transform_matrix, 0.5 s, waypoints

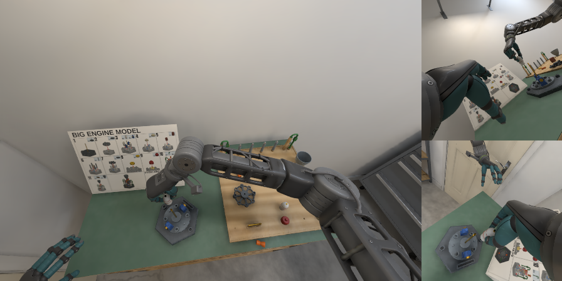R 429 117 192, 0 0 -100, -16 99 0, 10, tips 15 28 124, 15 62 125, 7 45 63, -10 43 55. L 299 376 150, 64 -42 -64, -55 34 -76, 96, tips 15 12 123, 21 -106 124, 4 -106 125, -13 -107 122. Base. Camera 235 -9 721, 62 -8 -78, -12 -99 0
right matrix: -0.987 -0.161 -0.002 0.429 -0.161 0.987 -0.004 0.117 0.002 -0.004 -1.000 0.192; gripper: 0.010; thumb: 0.015 0.028 0.124; index: 0.015 0.062 0.125; middle: 0.007 0.045 0.063; ring: -0.010 0.043 0.055
left matrix: -0.543 -0.547 0.637 0.299 -0.839 0.342 -0.423 0.376 0.013 -0.765 -0.644 0.150; gripper: 0.096; thumb: 0.015 0.012 0.123; index: 0.021 -0.106 0.124; middle: 0.004 -0.106 0.125; ring: -0.013 -0.107 0.122
base: 0.000 0.000 0.000

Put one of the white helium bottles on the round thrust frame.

right matrix: -0.987 -0.160 0.002 0.431 -0.160 0.987 0.000 0.137 -0.002 0.000 -1.000 0.098; gripper: 0.000; thumb: 0.017 0.043 0.120; index: 0.017 0.049 0.121; middle: 0.007 0.044 0.063
left matrix: -0.544 -0.547 0.637 0.299 -0.839 0.342 -0.423 0.376 0.014 -0.765 -0.644 0.150
